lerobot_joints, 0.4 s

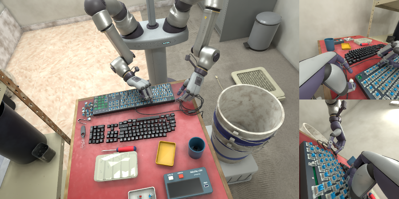R joints -4 54 117 -31 -51 -24, 622 -61 785, 52 26 -82, 53 65 54, 0, tips 24 49 88, 22 52 137, 6 36 98, -11 31 89. L joints 2 50 107 -61 -22 60, 619 91 787, -7 -58 -81, -99 16 -2, 9, tips 16 -29 137, 24 -74 138, 5 -36 98, -11 -31 88. Camera 1211 -14 1546, -62 -5 -79, 6 99 -11
{"right_j1.pos": -4.2, "right_j2.pos": 53.9, "right_j3.pos": 116.7, "right_j4.pos": -30.6, "right_j5.pos": -51.0, "right_j6.pos": -24.3, "right_grip.pos": 0, "right_thumb_x.pos": 23.8, "right_thumb_y.pos": 48.9, "right_thumb_z.pos": 88.3, "right_index_x.pos": 22.4, "right_index_y.pos": 51.8, "right_index_z.pos": 137.0, "right_middle_x.pos": 5.5, "right_middle_y.pos": 35.9, "right_middle_z.pos": 98.5, "right_ring_x.pos": -10.9, "right_ring_y.pos": 30.9, "right_ring_z.pos": 88.6, "left_j1.pos": 1.6, "left_j2.pos": 50.4, "left_j3.pos": 106.8, "left_j4.pos": -60.6, "left_j5.pos": -21.6, "left_j6.pos": 59.6, "left_grip.pos": 9, "left_thumb_x.pos": 16.2, "left_thumb_y.pos": -29.5, "left_thumb_z.pos": 137.1, "left_index_x.pos": 24.5, "left_index_y.pos": -73.7, "left_index_z.pos": 138.1, "left_middle_x.pos": 5.5, "left_middle_y.pos": -36.3, "left_middle_z.pos": 98.0, "left_ring_x.pos": -10.9, "left_ring_y.pos": -30.9, "left_ring_z.pos": 88.4}

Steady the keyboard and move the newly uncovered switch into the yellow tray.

{"right_j1.pos": -4.0, "right_j2.pos": 55.2, "right_j3.pos": 116.1, "right_j4.pos": -30.1, "right_j5.pos": -50.2, "right_j6.pos": -25.0, "right_grip.pos": 0, "right_thumb_x.pos": 23.5, "right_thumb_y.pos": 48.7, "right_thumb_z.pos": 88.4, "right_index_x.pos": 21.4, "right_index_y.pos": 45.8, "right_index_z.pos": 134.0, "right_middle_x.pos": 5.5, "right_middle_y.pos": 35.9, "right_middle_z.pos": 98.3, "right_ring_x.pos": -11.0, "right_ring_y.pos": 30.9, "right_ring_z.pos": 88.4, "left_j1.pos": -0.3, "left_j2.pos": 51.7, "left_j3.pos": 105.9, "left_j4.pos": -51.0, "left_j5.pos": -18.3, "left_j6.pos": 52.7, "left_grip.pos": 9, "left_thumb_x.pos": 16.2, "left_thumb_y.pos": -28.5, "left_thumb_z.pos": 137.1, "left_index_x.pos": 24.2, "left_index_y.pos": -74.1, "left_index_z.pos": 138.7, "left_middle_x.pos": 5.5, "left_middle_y.pos": -36.4, "left_middle_z.pos": 98.1, "left_ring_x.pos": -11.0, "left_ring_y.pos": -30.2, "left_ring_z.pos": 88.3}
